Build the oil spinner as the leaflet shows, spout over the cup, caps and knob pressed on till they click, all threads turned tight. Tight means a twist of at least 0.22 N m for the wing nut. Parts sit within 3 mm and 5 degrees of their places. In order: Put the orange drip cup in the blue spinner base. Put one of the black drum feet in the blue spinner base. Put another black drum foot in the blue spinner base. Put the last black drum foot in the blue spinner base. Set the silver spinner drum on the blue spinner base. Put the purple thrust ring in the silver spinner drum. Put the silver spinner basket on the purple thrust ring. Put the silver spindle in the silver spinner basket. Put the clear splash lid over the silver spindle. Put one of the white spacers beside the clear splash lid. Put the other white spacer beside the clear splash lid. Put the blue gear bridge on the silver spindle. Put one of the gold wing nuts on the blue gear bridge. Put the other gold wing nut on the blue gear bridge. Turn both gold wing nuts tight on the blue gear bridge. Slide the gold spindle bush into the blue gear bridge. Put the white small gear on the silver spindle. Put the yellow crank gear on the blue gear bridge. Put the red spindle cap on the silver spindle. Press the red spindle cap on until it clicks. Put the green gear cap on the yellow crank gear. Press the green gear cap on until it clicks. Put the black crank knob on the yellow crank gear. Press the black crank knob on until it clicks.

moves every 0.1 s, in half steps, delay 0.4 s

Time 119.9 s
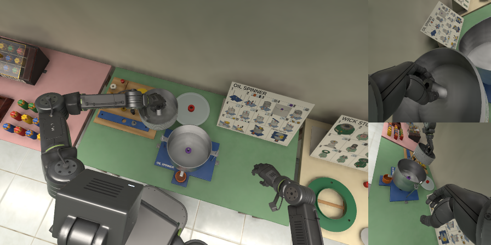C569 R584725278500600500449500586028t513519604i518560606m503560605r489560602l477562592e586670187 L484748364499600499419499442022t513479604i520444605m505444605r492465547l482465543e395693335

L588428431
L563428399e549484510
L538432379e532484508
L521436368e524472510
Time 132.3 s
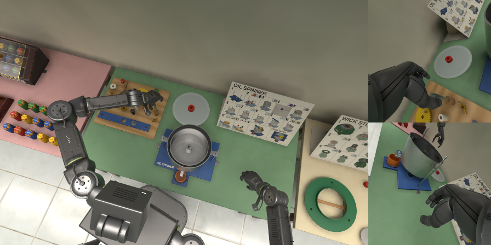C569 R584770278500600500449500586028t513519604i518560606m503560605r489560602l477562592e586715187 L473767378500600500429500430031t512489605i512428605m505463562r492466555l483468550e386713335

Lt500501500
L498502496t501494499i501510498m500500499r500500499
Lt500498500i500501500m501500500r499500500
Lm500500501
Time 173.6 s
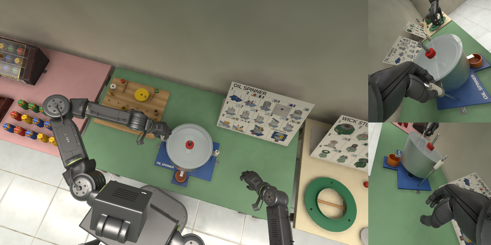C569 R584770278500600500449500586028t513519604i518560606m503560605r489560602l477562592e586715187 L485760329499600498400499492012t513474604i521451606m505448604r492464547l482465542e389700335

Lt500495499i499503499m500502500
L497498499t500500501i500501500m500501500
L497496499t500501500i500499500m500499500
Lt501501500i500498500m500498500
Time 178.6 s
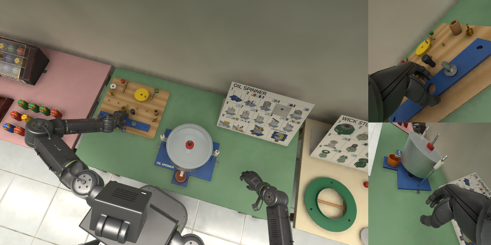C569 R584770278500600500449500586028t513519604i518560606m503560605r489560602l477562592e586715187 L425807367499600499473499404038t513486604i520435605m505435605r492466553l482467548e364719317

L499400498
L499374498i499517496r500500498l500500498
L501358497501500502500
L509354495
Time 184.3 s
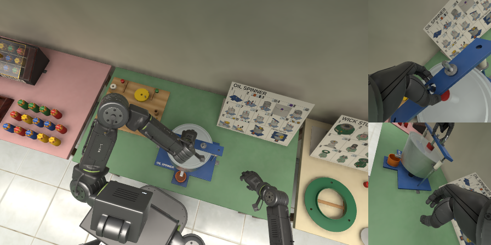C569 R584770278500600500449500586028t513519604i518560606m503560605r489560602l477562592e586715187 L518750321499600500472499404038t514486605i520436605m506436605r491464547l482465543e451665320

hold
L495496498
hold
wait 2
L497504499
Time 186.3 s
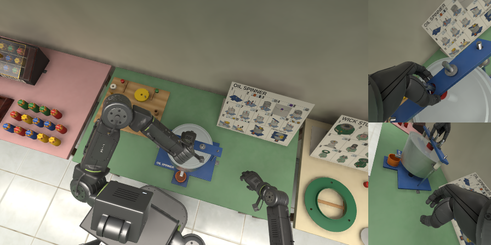C569 R584770278500600500449500586028t513519604i518560606m503560605r489560602l477562592e586715187 L518754320499600500473499404038t514486605i520436605m506436605r491464547l482465543e454666320

L496504500
hold
hold
hold
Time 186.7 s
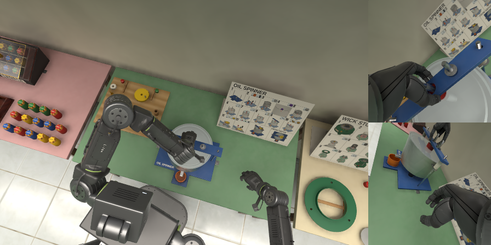C569 R584770278500600500449500586028t513519604i518560606m503560605r489560602l477562592e586715187 L518755320499600499473499404038t513486605i520436605m506436605r491464547l482465543e454667320

hold
L496498497t501483497i499509499m499509498
Lt501500500i500501500m500501500
L496496497t500501500i500499500m500499500
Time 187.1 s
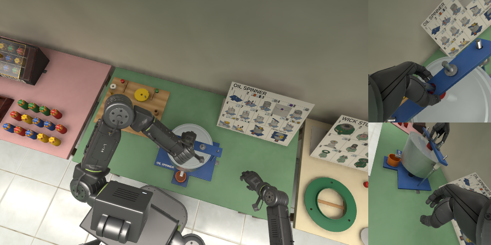C569 R584770278500600500449500586028t513519604i518560606m503560605r489560602l477562592e586715187 L518756321499600500473499404038t513486605i520436605m506436605r491464547l482465543e454667321

L497492499t500501500i500498500m500498500
L497482499t500501500i500498500m500498500
L497470499t500502500i500497500m500497500
L497464499t499508500i500493500m500493500r500502502l500500501
L497464499t499506500i500495500m500495500r500501502l501502503
L496474500t499503500r500502505l500502505
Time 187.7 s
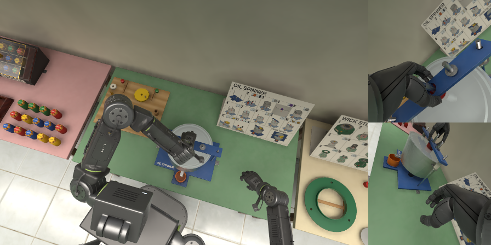C569 R584770277500600500449500586028t513519604i518560606m503560605r489560602l477562592e586715187 L518755320499600500473499404043t514489605i520433606m505433606r491464547l482465543e454667321

Lr500500504l500501503
Lr500501503
Lt500499500r500500502l501500501
Ll501501502
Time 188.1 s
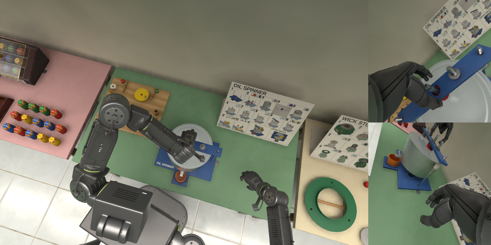C569 R584770277500600500449500586028t513519604i518560606m503560605r489560602l477562592e586715187 L518750321499600500473499404055t513495605i520428606m506428606r492465550l482467546e451664320

Lr500500502
L497498499i499499500m500501499
Lt500504500i498495500m499510497
Lt500510500i496489500m499525484
Lt500514499i494486499m499531469
Lt500513498i494489498m500524466r500500501l500499501
Li496494498m501511476
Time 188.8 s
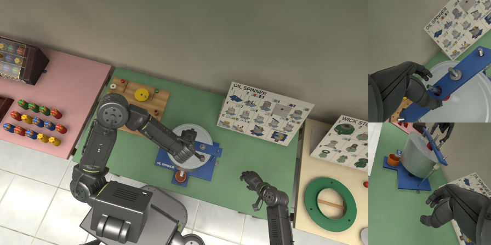C569 R584770277500600500449500586028t513519604i518560606m503560605r489560602l477562592e586715187 L518749321499600499473499404054t513494605i520427606m506429605r492466554l482468549e451664320

Lm501504487
Lm500501493
hold
Lm500500498
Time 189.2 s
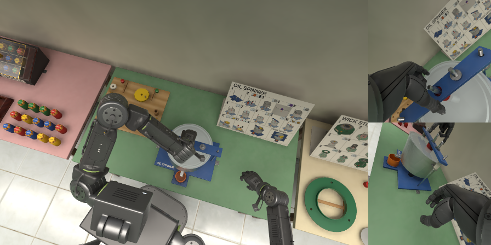C569 R584770277500600500449500586028t513519604i518560606m503560605r489560602l477562592e586715187 L518749321499600499473499404059t513508604i514412604m504462572r492466555l482468550e451664320

hold
hold
hold
hold
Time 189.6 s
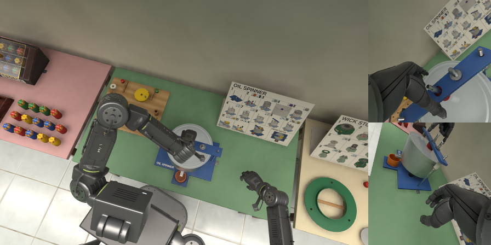C569 R584770277500600500449500586028t513519604i518560606m503560605r489560602l477562592e586715187 L518749321499600499473499404060t513511603i513412604m505463562r492466555l482467550e451664320

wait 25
L497478499500502500500t500492501i500503501
L494454501501504502500t500487501i500509501e478478489
L482426510502506504500t500484501i500512501
L468414520502508504500t500487500i500510500
L444428540503512505500t500487500
L423458556503512505500t500488500i500506499
L406498570503512505500t500493500i500510499e396506527
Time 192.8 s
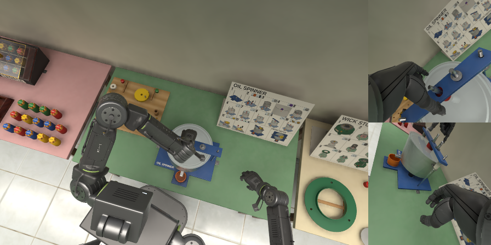C569 R584770278500600500449500586028t513519604i518560606m503560605r489560602l477562592e586715187 L518745321499600500471499404048t513501604i513419606m505463562r492466555l482467550e448662319

L396526577503512505500i500511500e396518532
L393546579503510505500t500498500i500505500e396530534
L392554577502510504500t500501500e389552543
L392558577502510504500t501492499i501508499m500500499r500500499l500500499e384574546
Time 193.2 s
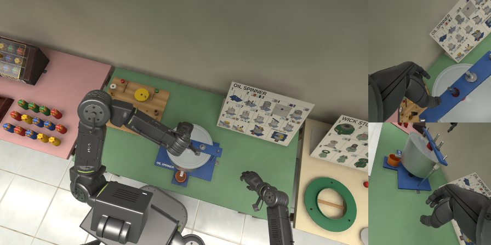C569 R584770277500600500449500586028t513519604i518560606m503560605r489560602l477562592e586715187 L511735326497600501466500406030t513488604i513427606m505463562r492466555l482467550e437659320

L392560577502510504500t500499500i500502500m500499500r500501500l501500500e373600547
L390560578505508504500t501491499i501509499m500500499r500500499l500500499e368616538
L390560578505508504500t499502500i499498500m500500501r500500501l500500501e369622524
L390558578505508504500e373626506
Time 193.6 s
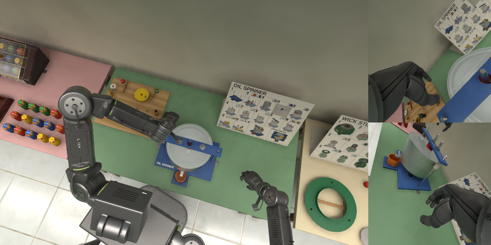C569 R584770277500600500449500586028t513519604i518560606m503560605r489560602l477562592e586715187 L493742340494600503460500408022t513484604i513436605m505463562r492466555l482467550e415666328

L390558578503510505500e378626489
L391558580503510505500e388618475
L389560581503508505500l500500499e400604463
L389560581505508504500
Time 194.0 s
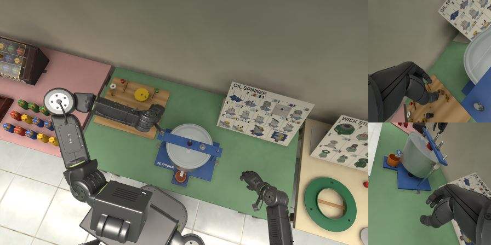C569 R584770278500600500449500586028t513519604i518560606m503560605r489560602l477562592e586715187 L476751353493600504455501411014t513479604i513441605m505463562r492466555l482467550e394685333

L390560578505508504500
L390560578505510504500
L392558577503510505500
L391558580503510505500
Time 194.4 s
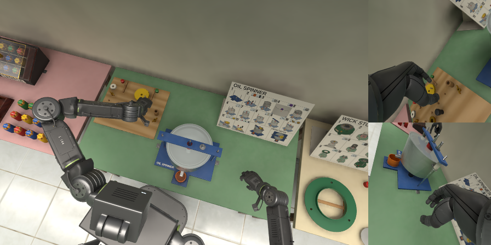C569 R584770278500600500449500586028t513519604i518560606m503560605r489560602l477562592e586715187 L462760365491599505450500413019t512482604i513439605m505463563r492466556l482467551e381699330

L393558579503510505500
L393558579505510504500
L393558579505510504500
L393558579505508504500
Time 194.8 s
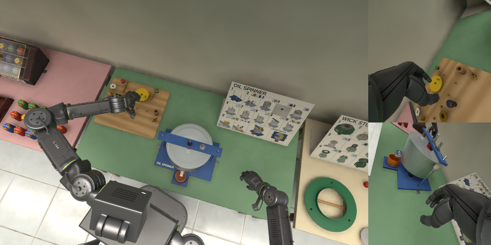C569 R584770278500600500449500586028t513519604i518560606m503560605r489560602l477562592e586715187 L445769378489599508446501416019t512482604i513439605m505463563r492466556l482467550e370708323

L393558579503508505500
L394558577503510505500
L397556575503510505500
L413554566505508504500
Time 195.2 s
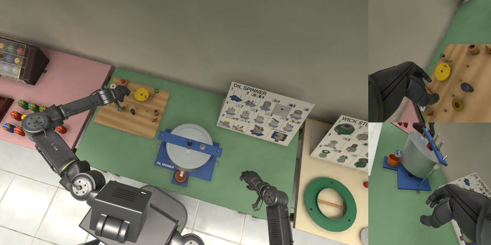C569 R584770278500600500449500586028t513519604i518560606m503560605r489560602l477562592e586715187 L426780392487599510441500419019t512482604i513439605m505463563r492466556l482467550e367712320

L432552551504506503500
L458552532504506503500
L479552516
L492538507
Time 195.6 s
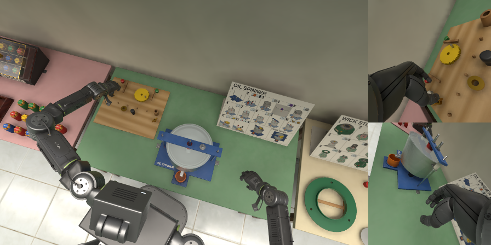C569 R584770278500600500449500586028t513519604i518560606m503560605r489560602l477562592e586715187 L411788403486598511437500422019t512482604i513439605m505463563r492466556l482467550e369713323

hold
hold
L501500497
hold
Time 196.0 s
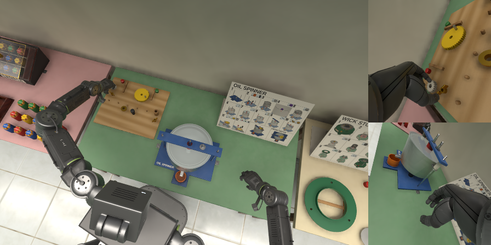C569 R583770278500600500449500586028t513519604i518560606m503560605r489560602l477562592e586715187 L402797410485598513435500424019t512482604i513439605m505463563r492466556l482467550e374717326

hold
L500518496500494500500t500496500i500504500
L500536496500490500500
L500544496i500504500
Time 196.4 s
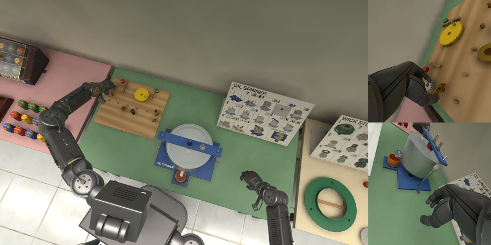C569 R583770278500600500449500586028t513519604i518560606m503560605r489560602l477562592e586715187 L402800411485598514434500425019t512482604i513439605m505463563r492466556l482467550e375719327

L501538497502494499500t500497500i500504500
Lt500497500i500504500
Li500504500
L499502498t500497500i500504500
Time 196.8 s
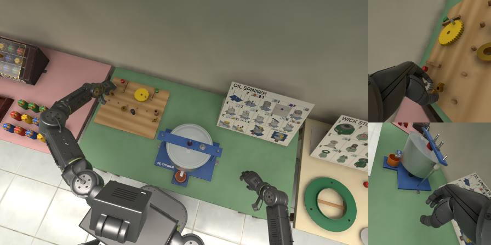C569 R583770278500600500449500586028t513519604i518560606m503560605r489560602l477562592e586715187 L402803411484598513437500423014t513479604i513442605m505463563r492466556l482467550e376720328

Lt500497500i500504500
Li500504500
Lt500497500i501505500
Lt500501500i500501500
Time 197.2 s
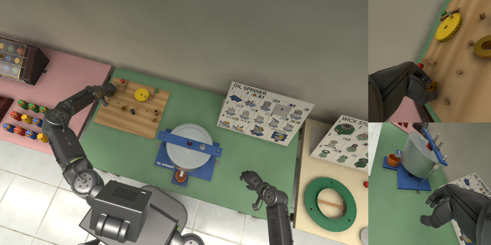C569 R583770278500600500449500586028t513519604i518560606m503560605r489560602l477562592e586715187 L402807411484598513438501422009t513477604i513446605m505463563r492466556l482467550e377721329

Lt500496499i501505498m500500499r500500499
L501488497t501491497i502510496m500500497r500500497l501500498
L499466498500502500500t501487496i502512495
L508444493500504500500t501490497i501508497m500500497
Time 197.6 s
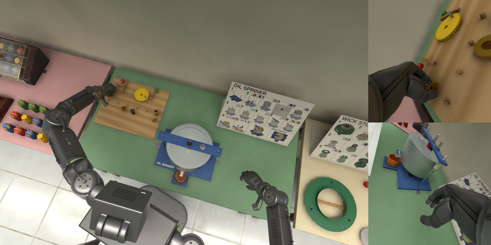C569 R584770278500600500449500586028t513519604i518560606m503560605r489560602l477562592e586715187 L402807411484598513438501421006t513475604i513448606m505463563r492466556l482467550e377721329

L519434485500508500500t500494499i500504499m500500497r500500498l501500498
L542432468500512500500t501496499i500502500r500500498l500500498
L569432451500516500500m500500497r500500498
L592430438500520500500t501495499i501505499r500500498l500500498
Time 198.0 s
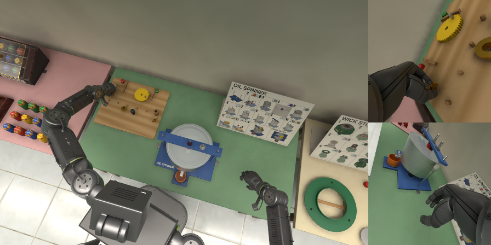C569 R583770278500600500449500586028t513519604i518560606m503560605r489560602l477562592e586715187 L402803411484598513437501422004t513474604i513451604m505463560r492466553l482467548e376719328

L605430429500520500500t501494499i501507498m500500497r500500498l500499498
L611430423500522500500t500492498i501509497r500500498
L613430422500522500500t501491497m500500498r500499498
L614430421500522500500t501490497i502510497m500499498l500499499
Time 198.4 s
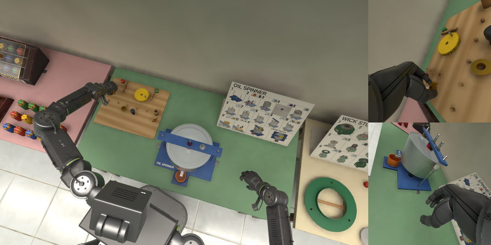C569 R583770278500600500449500586028t513519604i518560606m503560605r489560602l477562592e586715187 L411793404485598514432500427005t513473604i513449605m505463557r492466551l482467546e371715324

L614428421500522500500t501489496i502510496
L614430421500522500500t501489497i502512496r500499499l500499499
L614430421500522500500
L614432421500524500500
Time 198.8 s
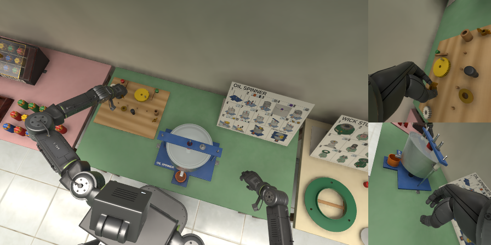C569 R584770278500600500449500586028t513519604i518560606m503560605r489560602l477562592e586715187 L429782393487598516423500436004t513473604i513450605m505463554r492466549l482466544e368713321

L613432420499524498500
L613434420499524498500t502488496r499499499e542468534
L613436420499522498500
L616440420500522500500
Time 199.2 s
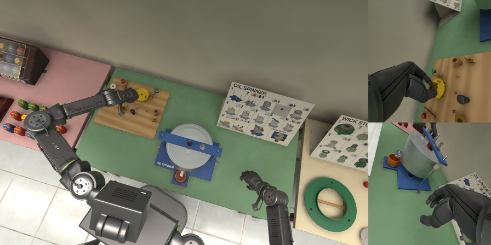C569 R584770278500600500449500586028t513519604i518560606m503560605r489560602l477562592e586715187 L447771381488598518416500445004t513473604i513451605m505462553r492465548l482465543e370711323

L618444419500522500500
L619450417500522500500
L619454417499522498500
L620458416499522498500t500491497i501509497e598458542
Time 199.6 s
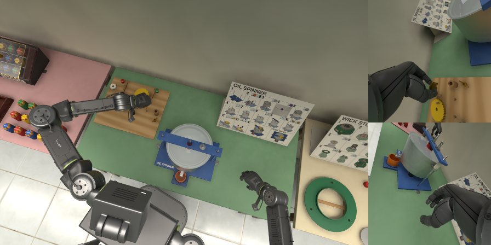C569 R584770278500600500449500586028t513519604i518560606m503560605r489560602l477562592e586715187 L463762370491598519411501455004t513473604i513451605m505462553r491464547l482465543e375707327

L620460416499522498500t500495498i501506498e605460538
L622464415499524498500t500493498i501507498e616458532
L622468415499524498500t501491498i501508497e624464526
L622472415499522498500t501490497i501509497e627468519
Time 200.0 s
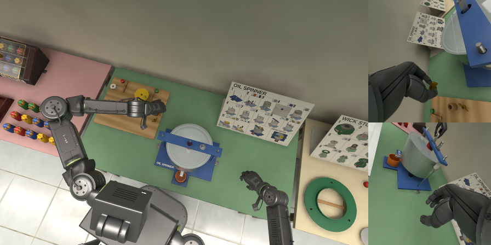C569 R584770278500600500449500586028t513519604i518560606m503560605r489560602l477562592e586715187 L485754355493598520406500467004t513473604i513451605m505462553r491464547l482465543e391700336

L622474415500522500500t501489497i502511496e629472511
L622474415500522500500t501488496e632476503
L622476415499522498500i502512496e631480494
L622474415499522498500e629482486
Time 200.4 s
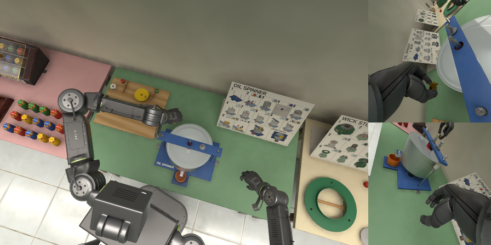C569 R584770278500600500449500586028t513519604i518560606m503560605r489560602l477562592e586715187 L502749344495598521402500478004t513473604i513451605m505462553r491464547l482465543e405695340

L622474415499522498500e627486478
L620474416499522498500e625490470
L617476418499522498500e619496464
L602484428501520497500e603502464
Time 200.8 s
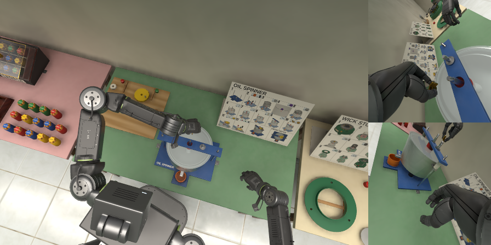C569 R584770278500600500449500586028t513519604i518560606m503560605r489560602l477562592e586715187 L522745330497598521401499489004t513472604i513451605m505462553r491464547l482465543e426690341

L579496445501518497500
L551512465501514497500
L524532482
L508536493499506498500t502490497i502510496
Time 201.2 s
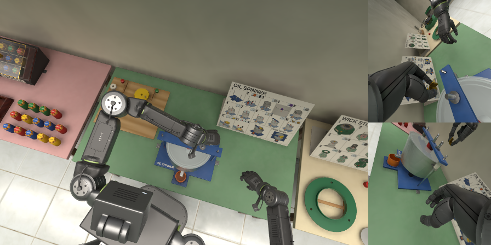C569 R584770277500600500449500586028t513519604i518560606m503560605r489560602l477562592e586715187 L543741315500598521400499503004t513472604i513451605m505462553r491464547l482465543e450688335

L499528498t501494499i501506498
Lt501496499i500505498m500500501r500500501
Lm500501502l500501501
Lt501494499r500501502
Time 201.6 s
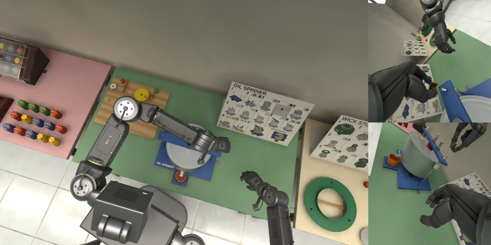C569 R584770277500600500449500586028t513519604i518560606m503560605r489560602l477562592e586715187 L550744311502598521400500509004t513472604i513451605m505462553r491464547l482465543e457691333

Li501505499
L497500499
L496504497501500497500
L496508497503500496500
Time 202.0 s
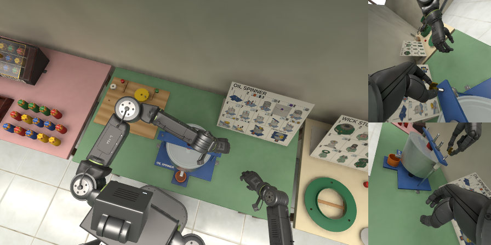C569 R584770277500600500449500586028t513519604i518560606m503560605r489560602l477562592e586715187 L550746311502598520400500510004t513474604i513450605m505463555r491464548l482466544e457692333

L495508496
L496508497501500497500
L497506499
L496506500
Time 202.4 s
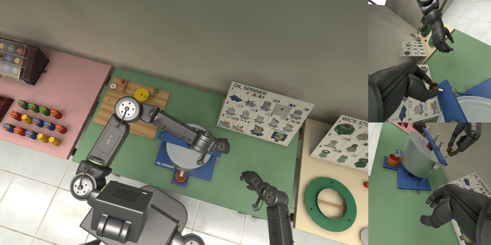C569 R584770278500600500449500586028t513519604i518560606m503560605r489560602l477562592e586715187 L550747311503598521400501510004t514473605i513450606m505463555r491465549l481466544e457693333

L496504500
L496504500
L497506499
L497510499
